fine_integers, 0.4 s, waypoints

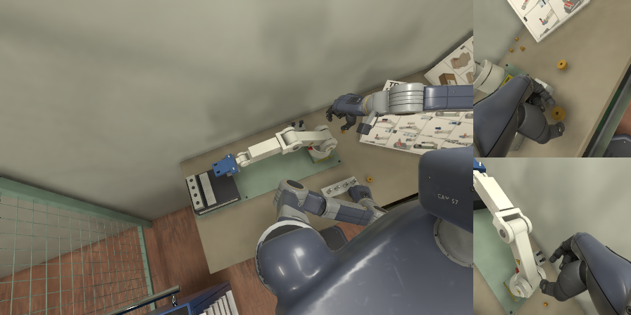R 402 -130 362, 0 0 -100, 91 42 0, 21, tips 15 22 124, 15 72 126, 7 43 74, -10 40 66, -22 39 60. L 181 -199 25, 0 0 -100, -87 50 0, 22, tips 15 -21 124, 15 -72 126, 6 -44 75, -10 -40 66, -22 -39 59. Base. Camera 98 245 1065, 41 -3 -91, -34 -93 -13
40246,-13011,36249,16841,26482,24,2115,1513,2172,12428,1476,7229,12575,655,4345,7404,-977,4031,6592,-2160,3900,5966,18055,-19948,2549,-15671,27199,13,2159,1503,-2112,12444,1526,-7169,12580,615,-4373,7452,-976,-4040,6588,-2172,-3908,5936,0,0,0

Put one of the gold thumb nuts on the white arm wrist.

40248,-13016,36249,16836,26474,12,2100,1499,2182,12428,1461,7191,12573,646,4370,7338,-980,4039,6572,-2142,3896,5969,18029,-19941,1700,-15684,27205,-9,2146,1552,-2108,12462,1504,-7194,12581,611,-4372,7459,-977,-4042,6596,-2155,-3908,5944,3,2,-4
